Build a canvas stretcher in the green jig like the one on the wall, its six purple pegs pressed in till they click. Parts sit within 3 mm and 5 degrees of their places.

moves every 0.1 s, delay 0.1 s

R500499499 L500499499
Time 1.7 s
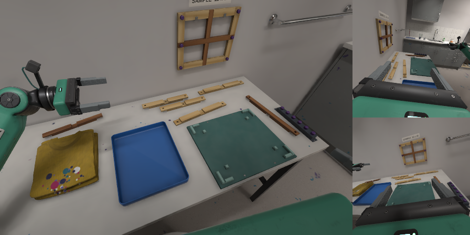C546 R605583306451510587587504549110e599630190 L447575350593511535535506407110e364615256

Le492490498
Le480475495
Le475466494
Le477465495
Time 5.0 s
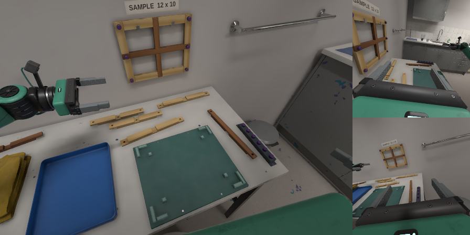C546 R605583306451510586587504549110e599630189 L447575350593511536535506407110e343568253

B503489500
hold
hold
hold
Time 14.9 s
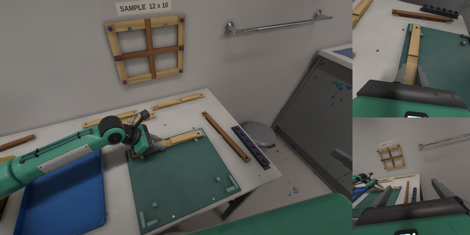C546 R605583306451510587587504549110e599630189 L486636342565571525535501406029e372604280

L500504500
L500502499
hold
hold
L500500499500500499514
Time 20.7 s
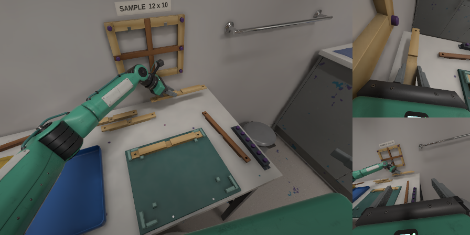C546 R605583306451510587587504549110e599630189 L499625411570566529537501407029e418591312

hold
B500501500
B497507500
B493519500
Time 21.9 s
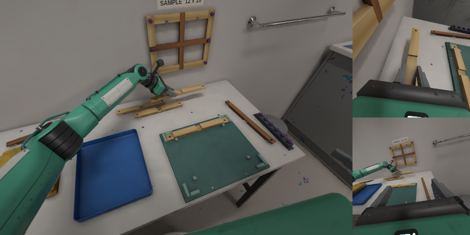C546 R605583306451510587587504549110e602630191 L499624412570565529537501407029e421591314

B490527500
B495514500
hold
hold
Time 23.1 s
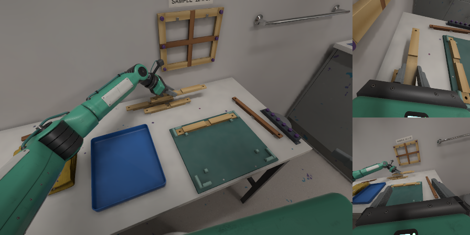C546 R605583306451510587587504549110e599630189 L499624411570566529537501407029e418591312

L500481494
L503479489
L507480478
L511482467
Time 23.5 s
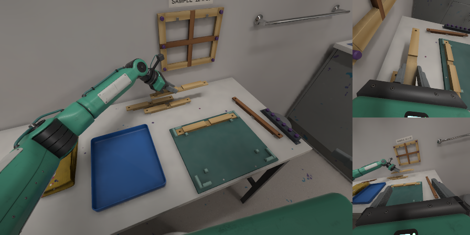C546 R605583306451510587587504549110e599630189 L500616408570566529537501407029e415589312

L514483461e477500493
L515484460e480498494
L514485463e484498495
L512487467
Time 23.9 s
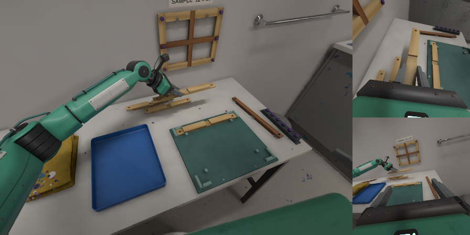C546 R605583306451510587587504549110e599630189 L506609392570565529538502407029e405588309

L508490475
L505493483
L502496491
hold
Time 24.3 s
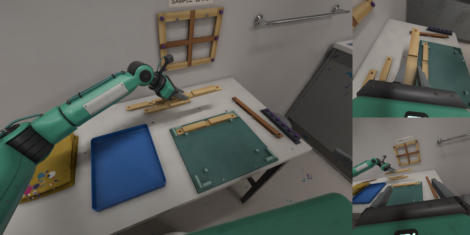C546 R605583306451510587587504549110e599630189 L510606383570565529537502407029e401588308

hold
hold
B499498500
L500498499500500500500 B496491500
B491482500
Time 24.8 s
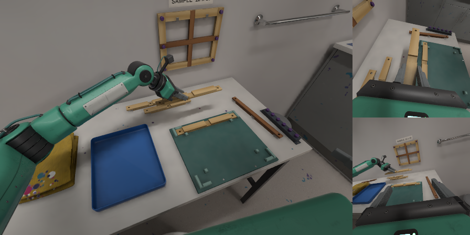C546 R605583306451510587587504549110e599630189 L510606383570565529537501407029e401588308

B487473500
B483464501
L501499499 B479456501
B476450501
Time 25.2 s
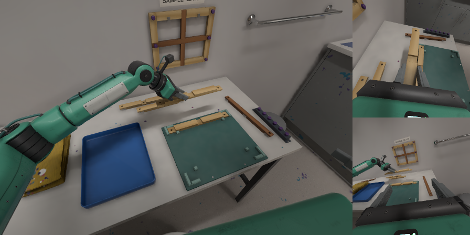C546 R605582306451510587587504549110e600630189 L510605382570565529537501407029e402588308

B474446500
B472443500
B471441501
B471440501
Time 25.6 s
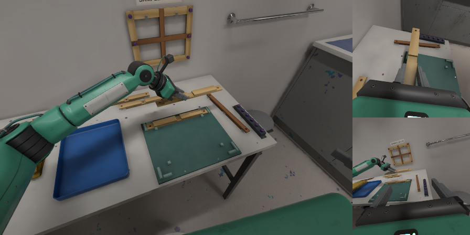C546 R605583306451510587587504549110e599630189 L510606383570566529537501407029e401588308

B472442500
B474445500
B476449501
B478455501
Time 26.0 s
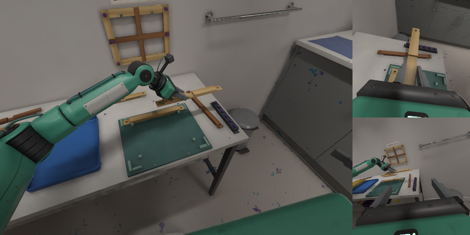C546 R605583306451510587587504549110e598630189 L509606383570566529537501407029e400588308

B481462500
B485470500
B490479500
B495489500
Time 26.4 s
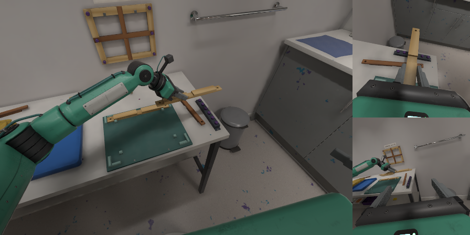C546 R605583306451510587587504549110e598630190 L509606383570566529537501407029e400588308

hold
hold
hold
hold
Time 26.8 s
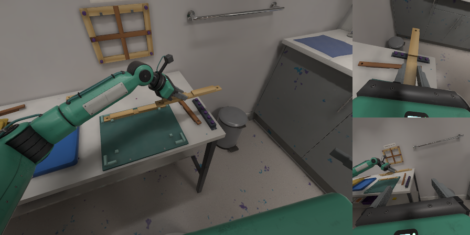C546 R605582306451510586587504549110e599630189 L509606383570565529537501407029e401588308

hold
hold
hold
L491502491
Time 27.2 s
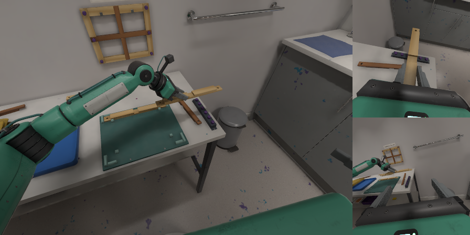C546 R605583306451510587587504549110e599630189 L510606383570566529537501407029e401588308

L482506482
L474510474
L469512469500501500500
L467513466
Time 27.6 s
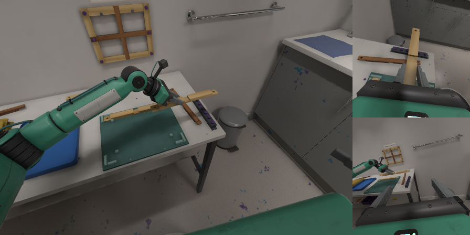C546 R605583306451510587587504549110e599630189 L503608376570565529537502407029e393591303

L466514464e462508470
L465514464500501499500e463507467
L465514464e465507465
L465515464499501500500e466506463
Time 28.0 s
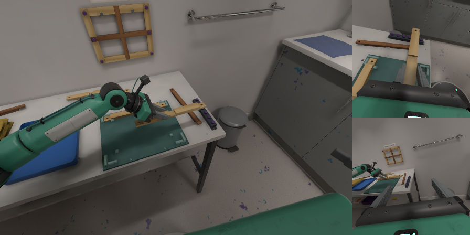C546 R605583306451510587587504549110e599630189 L488615362570565529537502407029e376595290

L465515464499501500500e468504462
L465515466e470502460
L468516467500501500500e473501460
L475518474
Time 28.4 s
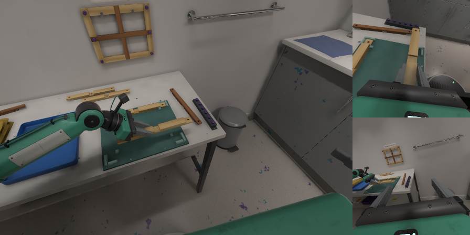C546 R605582306451510587587504549110e599630190 L473622347570565528536501407029e362597273

L482520482
L491516490
L497511496
L499506499
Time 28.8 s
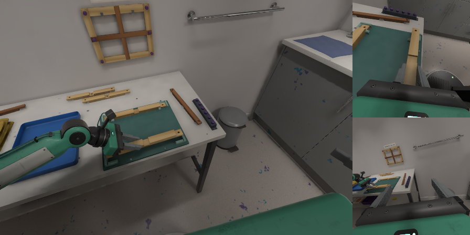C546 R605583307451510587587504549110e599630190 L464630339571565527535501406029e356598262

hold
L500499499
hold
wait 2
L500503499
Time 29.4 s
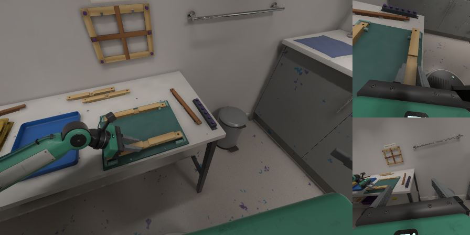C546 R605583307451510587587504549110e599630190 L464632338571565527535501406029e356599261

L500506499
L500507499500501499500
L500507499
L500507499500500500500
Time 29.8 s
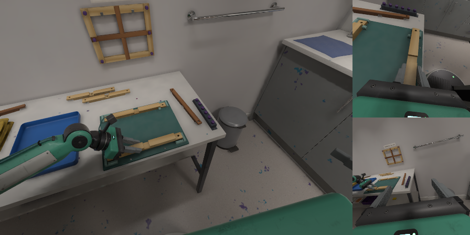C546 R605583307451510587587504549110e599630190 L464634338571565527534501406029e356600261

L500506499
L500505499
L500503499
hold
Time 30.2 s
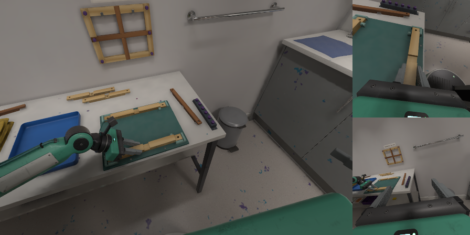C546 R605583307451510587587504549110e599630190 L464637338571565527535501406029e357601260

hold
L500499500500500499514
L500498500
hold
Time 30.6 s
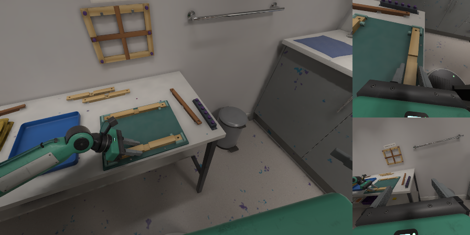C546 R605583307451510587587504549110e599630190 L464637338571565526535501406043e357601261

L501498499501500500500
hold
hold
L500499499
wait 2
L496485498
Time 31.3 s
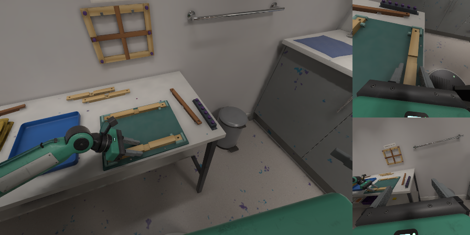C546 R605583307451510587587504549110e599630190 L464637338571565527535501406043e357601260

L491471497
L477468493500498500500
L463472488499496500500e478474473
L453478485499495501500
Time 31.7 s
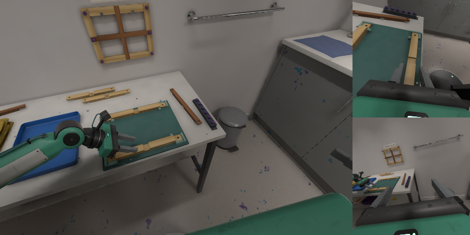C546 R605583306451510587587504549110e599630189 L459627337570565528536501407043e353596257

L449483485500494501500
L449487484500494500500
L449487484500494500500
L449486485499495501500
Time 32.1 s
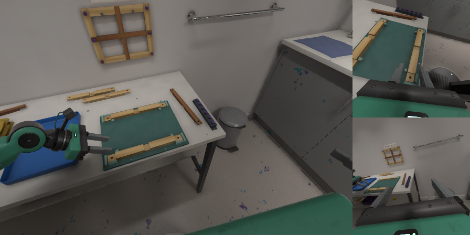C546 R605583307451510587587504549110e599630190 L437620331567566534544501410043e343585239

L448487485499495501500
L449487485500494500500
L450487485500494500500
L453487485499495501500
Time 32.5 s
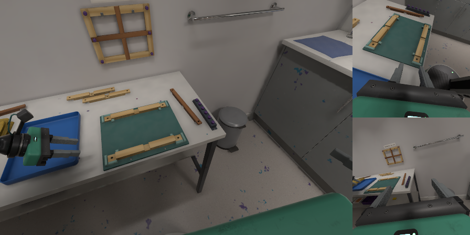C546 R605583307451510587587504549110e599630190 L415614324564567539551501414043e339572220

L458488487499496501500
L468491490
L478494493
L489497496
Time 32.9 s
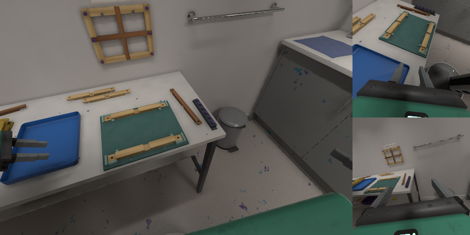C546 R605583307451510587587504549110e599630190 L396610319561568542556500417043e339562207

hold
hold
hold
hold
hold
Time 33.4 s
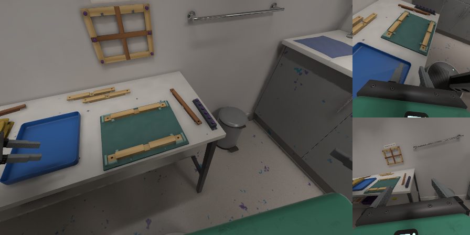C546 R605583307451510587587504549110e600630190 L393609318561568542556500417043e339561205

L502499500
hold
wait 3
R500501500499499500500
R499503501498498500500e504501503
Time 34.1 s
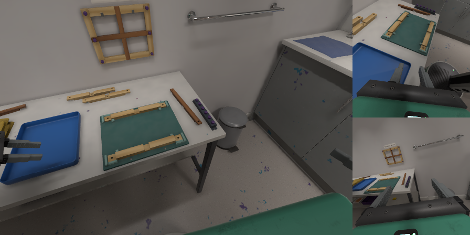C546 R605583307451510586587504549110e600630190 L393609318561568542556500417043e339561206

R498506501497497500500e505503506
R496508502495496499500e507503508
R495510503493495499500e509502511
R494513504492494499500e511502513
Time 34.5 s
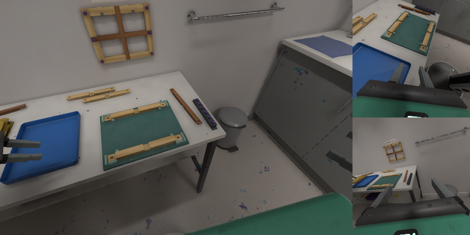C546 R604585308447515584585506552110e602630192 L393609318561568541556500417043e339561206

R494517505490493498500e514503516 L501500500
R495520506488492496500e518503520
R497523509487492494500e520502524
R501524514487494491500e521502528 L501499499
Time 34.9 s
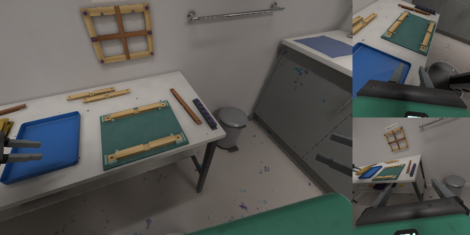C546 R601593310439531573578512561110e608631199 L393609319561568542556500417043e339561206

R506523521490498489500e521501530
R512519527495501487500e519501528
R516514532500504484500e515501526
R520509537506506482500
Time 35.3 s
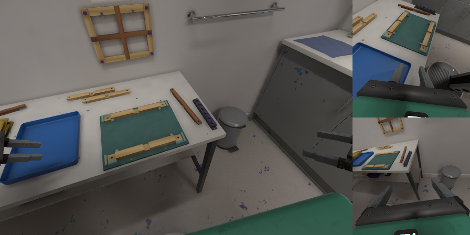C546 R604603321445550567579506561110e616632211 L393609318561568541556500417043e339561206

R522503540511507481500
R524497542514507479500
R526492544517508476500
R527487544519508473500e506501519
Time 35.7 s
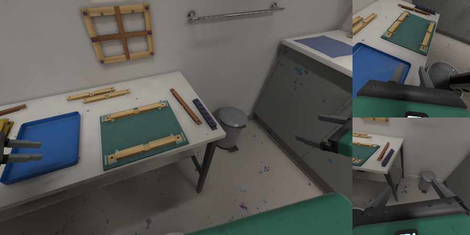C546 R614604339467551579581472552110e621633222 L393609318561568542556500417043e339561206

R526480542521507470500e506500518
R525474539521506467500e505501520
R521468536522506465500e504501521
R516462533522506463500e504500521
